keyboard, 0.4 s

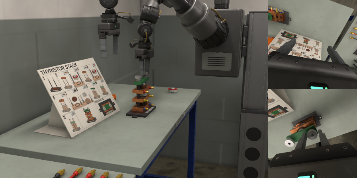R 52 294 1691, 0 100 0, 51 0 86, 41. L -96 159 1365, 0 100 0, -32 0 -95, 110. Base. Camera 487, 0 22 98, 100 0 0

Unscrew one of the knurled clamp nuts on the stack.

R> e47
